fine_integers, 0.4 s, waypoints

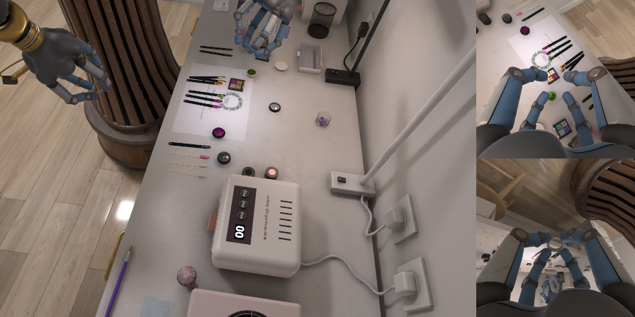R 467 -266 866, 1 43 -90, -59 73 34, 34, tips 0 -26 179, 26 -1 178, 0 27 178, -27 0 178. L 562 168 872, 5 -64 -77, -60 -63 49, 50, tips 0 35 179, 35 0 179, 0 -35 179, -35 0 178. Camera 1131 -360 1442, -40 38 -84, 61 79 7
46744,-26589,86565,-9093,27883,6245,3354,0,-2646,17866,2626,-59,17821,43,2668,17797,-2664,-8,17836,56199,16775,87162,23540,-7555,3389,4952,0,3454,17867,3496,22,17856,17,-3458,17855,-3483,29,17836

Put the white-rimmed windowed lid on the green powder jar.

49024,-24028,90080,-6946,27003,10006,1834,-100,-2357,17749,2026,41,17521,-57,2168,17597,-2193,51,17649,56305,16732,87301,23430,-7504,3398,4917,0,3465,17866,3510,22,17852,17,-3472,17851,-3497,29,17832
